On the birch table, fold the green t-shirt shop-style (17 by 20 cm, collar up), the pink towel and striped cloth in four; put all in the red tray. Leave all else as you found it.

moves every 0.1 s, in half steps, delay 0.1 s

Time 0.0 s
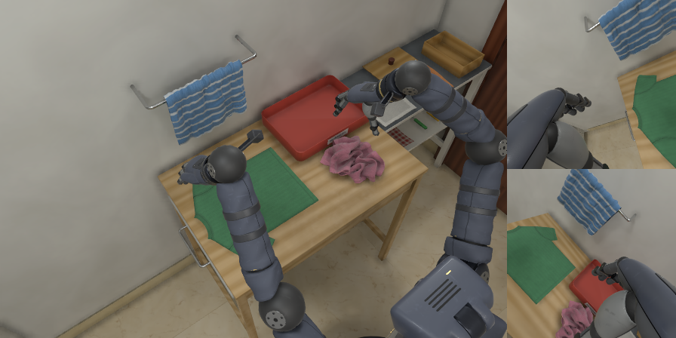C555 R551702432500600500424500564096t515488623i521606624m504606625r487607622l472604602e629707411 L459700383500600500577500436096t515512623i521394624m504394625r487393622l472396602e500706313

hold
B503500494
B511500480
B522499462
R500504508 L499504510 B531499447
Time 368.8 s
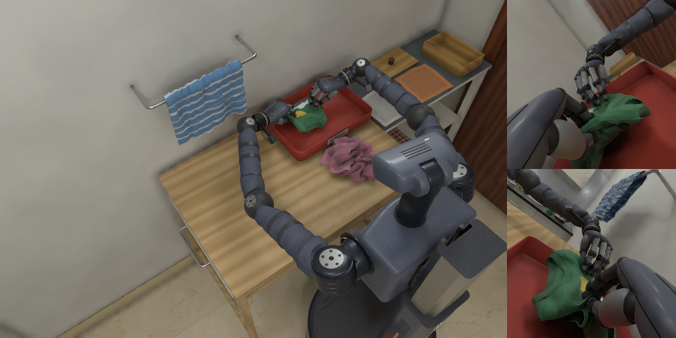C555 R537796537448582475426442465000t512549620i522557625m503562627r487554622l472555609e623775497 L510795521543582538439557445000t516455622i520440626m504442625r487448622l472447609e483777414

R500520500 L498510499
R501522498 L501510498499500502500
R501522496 L503508497
R504522493 L505506495497500503500
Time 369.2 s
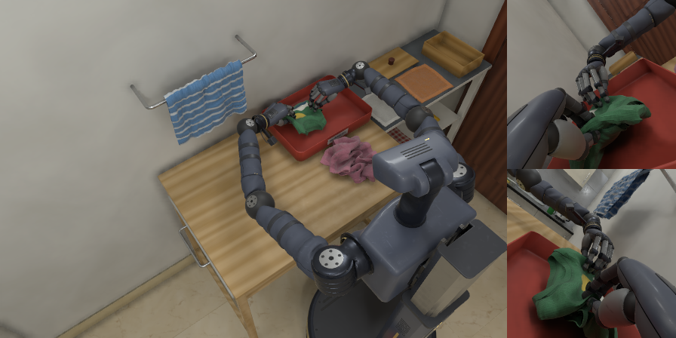C555 R537801536448582475426442465000t512549620i522557625m503562627r487554622l472555609e623777496 L510798520542582538439557445000t516455622i520440626m504442625r487448622l472447609e483778414

R504522491 L506506491497500503500
R507520489 L509504490497500505500e486496490
R507518487 L509504490495500505500e488494491
R508516486 L509500490495500505500e490494491
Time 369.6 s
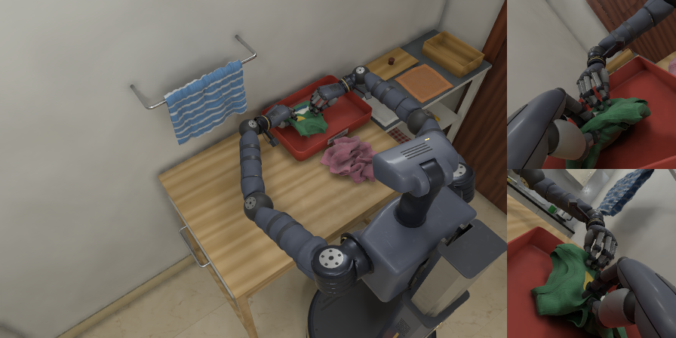C555 R538805535448582475426442465000t512549620i522557625m503562627r487554622l472555609e626781495 L512799519540584536437554444000t516455622i520440626m504442625r487448622l472447609e481777412

R505512487 L509500490497500503500e490496491
R505510489 L508500492497500503500
R504506491 L506500493
hold
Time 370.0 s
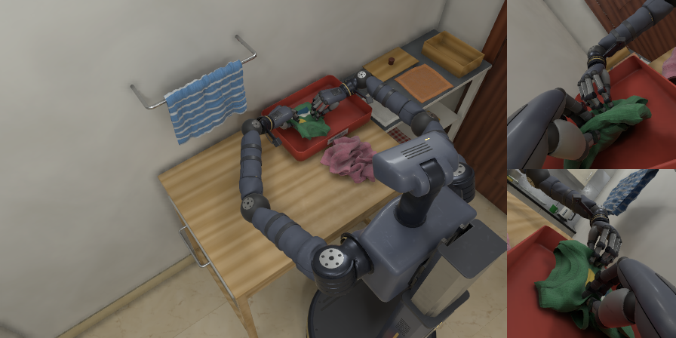C555 R539807532448582475426442465000t512549620i522557625m503562627r487554622l472555609e629782495 L513799517538586533436550442000t516455622i520440626m504442625r487448622l472447609e479777411

L501498498
R500502500
L500500500499500502500
L500500500
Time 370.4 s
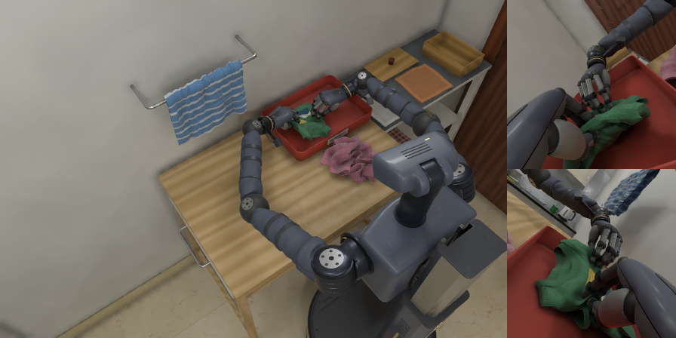C555 R539808532448582475426442465000t512549620i522557625m503562627r487554622l472555609e629782495 L513799516537587533436550442000t516455622i520440626m504442625r487448622l472447609e479777411

hold
hold
Rt508526484i497480491m501484493 L500498500t505469482i499525489m501512495
Rt506511495i498489496m501490496r500502500l500503500 L500496500t502484493i500516494m501506497r500496500l500496500
Rt503491503i498500500m501496498r500505500l500507500 L500496500t500504501i500504498m501500499r500492500l500494500
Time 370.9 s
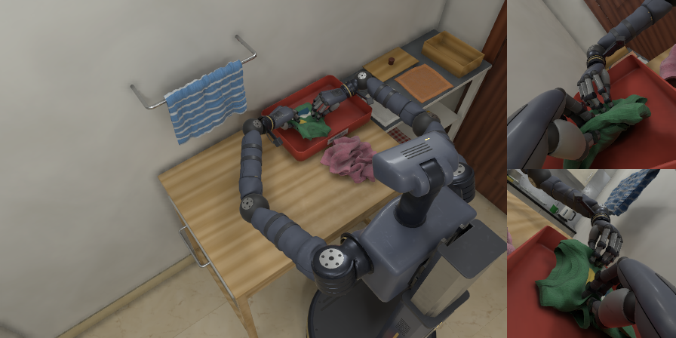C555 R539808532448582475426442465000t513549620i526555625m503562627r487554622l472555609e629782495 L513799516537587533435550442000t517455622i522440626m504442625r488448622l472447609e479776411

R502498501t502485504i496504501m501498499r500506499l500507500 L499496498t498511502i498500499m500498500r500492500l499492500
Rt504479504i497508500m501501498r501508499l500508500 L499494498t498516502i499496499m500494500r500492500l500491500
Ri497506500m501500499r501503500l500503500 L499494498i499496500m500496501r500496500l500495500
R502498501t501491501i497509500m501505499r500505500l500505500 L498496499i500494500m500495500r500495500l501494500
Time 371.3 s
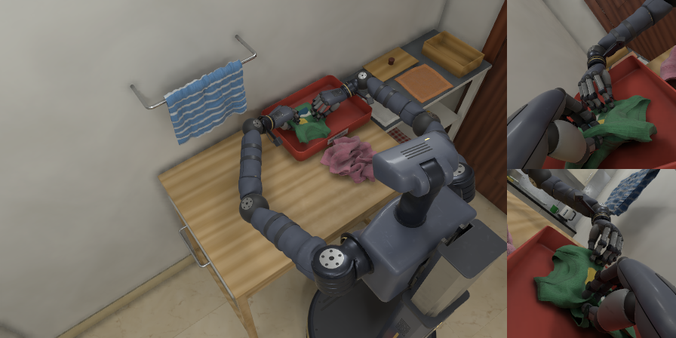C555 R539808532448582475426442465013t515533624i522560625m504562625r487562621l472564609e629782495 L513798516537587533436550442014t515467624i521439625m504438625r487439621l472437609e478776410

Rt500497500i498508500m501505499 L498496499m500497500r500496500l500496500
R503498503i499508500m500506499r500504500l500504500 L497496497t500502500i500497500m500496500r500496500l500496500
R505498503501500498500t499498500i499507500m500505500r500504500l500504500 L495496495t500502500i500497500m500497500r500496500l500496500
R509496506501500496500 L493496494
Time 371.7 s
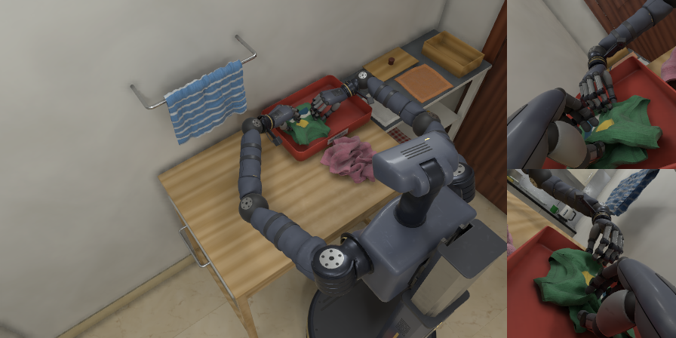C555 R540807532448582475426443465027t515527624i520570625m504570625r488567621l472569609e630782495 L512797516537587533435550442024t515473624i521434625m504434625r487433622l472431609e478776410

R513498507501500496500t500498500i500504500m501502500r500503500l500503500 L491496494t500502500i500497500m500498500r500497500l500497500
R514498510503500495500m501500500 L488496491
R516496510504500493500t500498500m501500500r500502500l500502500 L485496488t500503500i500498500m500498500r500498500l500498500
R516494508504500493500i501501500 L485496486m500498500
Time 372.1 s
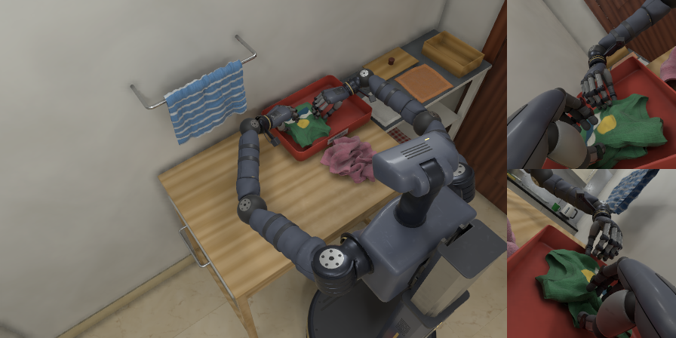C555 R543807534451584477424446464032t515526624i520573625m504572625r488569621l472571609e630780495 L510797514537587533435550442028t515474624i521431625m504432625r487430622l472429609e476776408

R518496509504500493500t500497500i501501500r500502500l500502500 L485494486t500503500i500498500m500498500r500498500l500498500
R519496507504502491500 L486492484m500498500
R517490505504502491500t500497500i500502501m500501500r500502500l500502500 L487490480500498500500t500502500i500498500m500498500r500498500l500498500
R521480499504506491500 L488484474498492501500m500498500
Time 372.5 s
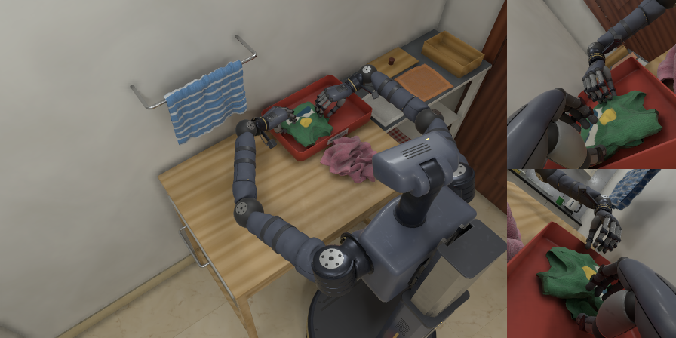C555 R547806536457588480420452463036t515522624i521574625m505573625r487572622l472573609e633778496 L507795511537587533436550442033t515477624i521429625m504429625r487428622l472427609e473776405

R524470496503510490500t500498500m499502500r500502500l500503500 L488478468495488503500t500502500i500498500m500497500r500498500l500497500
R528460495503514490500i500501500l500502500 L489472462495484505500i500498500m500498500l500498500
R531454494504518491500t500498500i500502500m500502500r500502500l500503500e561472495 L492468459492480506500t501503500i500497500m500498500r500498500l500498500e457464450
R532450490504522491500t500498500i500500499m500501500r500502500e566468493 L495466457492478506500e457452450
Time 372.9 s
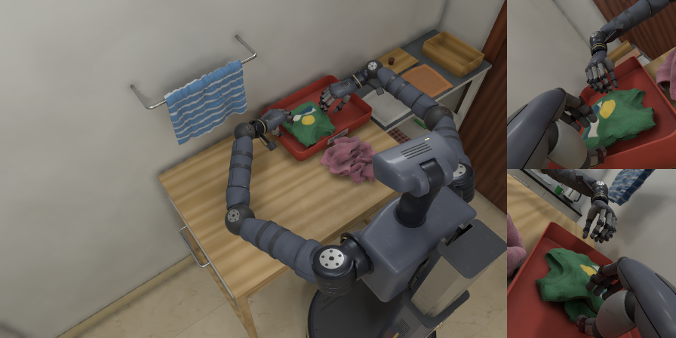C555 R552800536461591485415458469039t515521624i521575626m504574625r487574622l472576609e643774495 L504791504531589534440546434037t514479624i521427625m504426626r487426622l472424609e465771395

R531450485503522490500t500498500r500502500e563468490 L497466458492478506500t500502500i500498500m500498500r500498500l500498500
R529452483502522492500 L502468459492478506500
R527454482502522492500t500498500i500501500m500501500r500501500l500501500 L503470464492478506500t500501500r500498500
R525458482502520494500r500501500 L507472467492478506500t500501500r500499500
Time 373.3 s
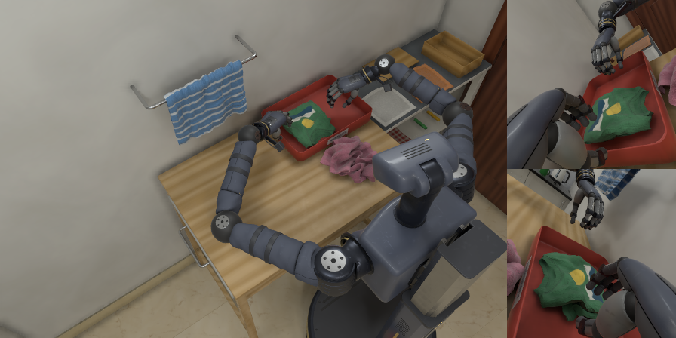C555 R560788532466594494407466484042t515519624i521575625m504576625r487576622l472578609e656768492 L504783495520592533452538421042t515481624i521425625m504424626r487424622l472422609e458761386

R524462479502520494500r500501500l500501500 L508474469493478504500t500502500i500499500m500499500r500499500l500499500
R523464477500522494500l500501500 L513474468493478502500
R523464477500522494500r500501500 L513476468491478502500r500499500
R523464475500522494500 L517476467491478502500
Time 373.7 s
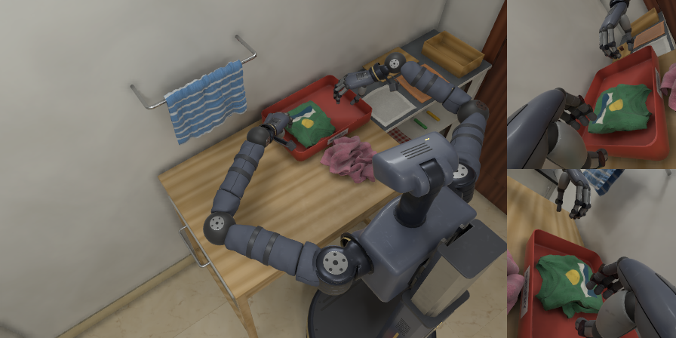C555 R564781529469595499405469497043t515518624i521576625m504576625r487577622l472579609e665763489 L505778489513594531462534414044t515483624i521424625m504424626r487423622l472422609e456751381

R526466474500524494500 L518476470491476502500
R524466471499524496500 L523476469491476502500
R522468471499522496500 L524478473491476502500
R513482481499514498500 L515486483496484501500e506470502
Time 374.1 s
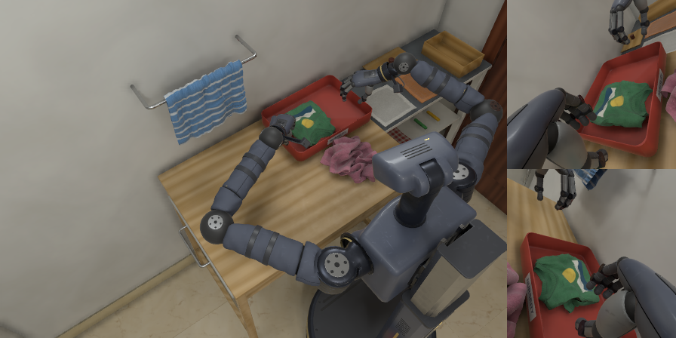C555 R569774523473596504405473514044t515518624i521576625m504576625r487577622l472579609e672759484 L509774482506596527478527406044t515483624i521424625m504424626r487423622l472421609e457744380

R504494493 Le502484499
hold
R498500501500500500500 L499502502
hold
